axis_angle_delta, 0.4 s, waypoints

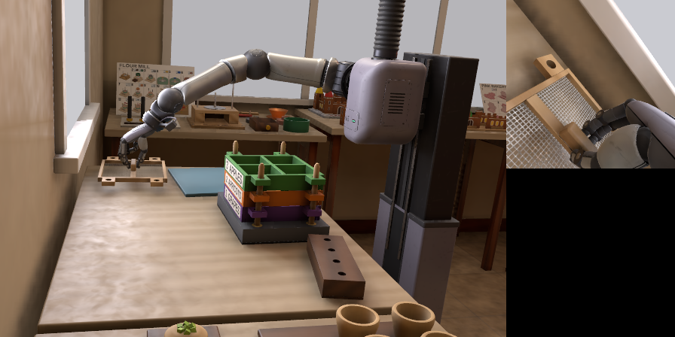R 684 -144 46, 0 0 -100, 100 -1 0, 10, tips 13 28 104, 20 50 105, 5 50 105, -8 35 48. Base. Camera 706 1284 420, -24 -94 -25, -97 23 7

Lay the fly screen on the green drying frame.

position: -5.0 5.6 6.6; rotation: 0.26 0.18 0.95 0.5; gripper: 0.0; thumb: 0.1 1.1 -0.4; index: -0.1 -0.5 -0.2; middle: 0.0 -0.5 -0.3; ring: 0.0 0.1 -0.1
base: 0.0 0.0 0.0
